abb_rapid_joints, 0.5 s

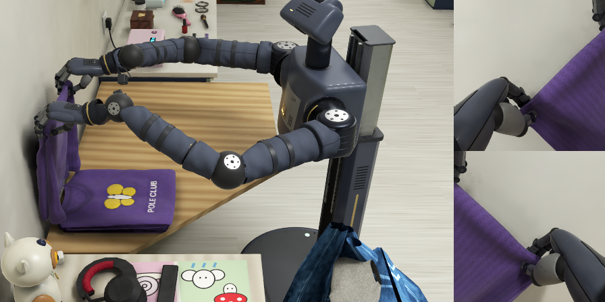R joints 91 24 -72 77 25 -65 54, 776 -121 1062, 59 -10 -80, 81 4 59, 2, tips 19 43 123, 22 61 126, 4 59 125, -13 54 122, -27 54 109. L joints 86 20 -61 62 45 -43 20, 816 94 1061, 59 -11 -80, -74 33 -59, 3, tips 17 -44 121, 19 -63 126, 5 -61 125, -13 -56 121, -28 -57 109. Torso joints 556. Base. Camera 638 1377 1859, -19 -80 -57, -98 22 2
T_ROB_R: MoveAbsJ [90.7,23.9,-72.1,76.7,25.3,-64.9,53.8], vmax, fine, tool0;
T_ROB_R: g_MoveTo 1.8;
T_ROB_R: Set_thumb [18.5,43.1,122.6];
T_ROB_R: Set_index [21.6,60.8,126.2];
T_ROB_R: Set_middle [3.8,59.0,125.5];
T_ROB_R: Set_ring [-13.0,54.4,122.1];
T_ROB_R: Set_little [-27.5,53.8,108.7];
T_ROB_L: MoveAbsJ [86.4,20.3,-61.3,61.5,44.8,-43.3,20.4], vmax, fine, tool0;
T_ROB_L: g_MoveTo 2.5;
T_ROB_L: Set_thumb [16.9,-44.3,121.0];
T_ROB_L: Set_index [18.9,-62.6,125.7];
T_ROB_L: Set_middle [4.7,-60.9,125.3];
T_ROB_L: Set_ring [-12.9,-55.6,121.4];
T_ROB_L: Set_little [-27.9,-56.6,109.4];
Set_torso [556.3];
Set_base [0.0,0.0,0.0];

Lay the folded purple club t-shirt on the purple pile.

T_ROB_R: MoveAbsJ [81.3,30.1,-76.5,95.8,14.1,-71.9,66.9], vmax, fine, tool0;
T_ROB_R: g_MoveTo 0.0;
T_ROB_R: Set_thumb [19.8,71.9,106.5];
T_ROB_R: Set_index [19.7,37.5,116.2];
T_ROB_R: Set_middle [4.3,48.9,121.0];
T_ROB_R: Set_ring [-12.4,52.7,121.6];
T_ROB_R: Set_little [-27.4,53.8,108.7];
T_ROB_L: MoveAbsJ [72.7,31.6,-61.6,85.3,29.8,-44.6,36.2], vmax, fine, tool0;
T_ROB_L: g_MoveTo 0.0;
T_ROB_L: Set_thumb [19.3,-68.8,107.7];
T_ROB_L: Set_index [19.6,-40.2,116.7];
T_ROB_L: Set_middle [4.7,-50.7,120.7];
T_ROB_L: Set_ring [-12.6,-55.6,121.7];
Set_torso [558.1];
